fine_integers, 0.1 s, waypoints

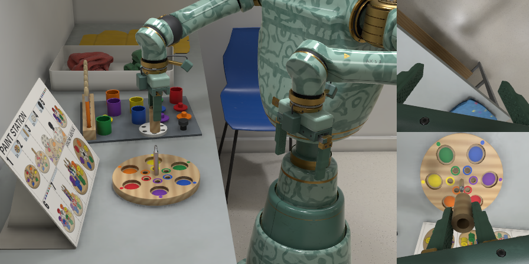R 494 -93 213, 1 0 -100, 20 98 1, 27. L 410 370 272, 1 0 -100, 0 100 0, 110. Base. Camera 1136 1109 843, -49 -75 -45, -84 54 1
49383,-9274,21321,3191,31143,92,2676,40965,36998,27185,4,31326,-42,11000,0,0,0

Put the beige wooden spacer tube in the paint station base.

49407,-9331,20839,3193,31143,93,2205,40958,36977,27117,-8,31413,-17,11000,25,-11,8
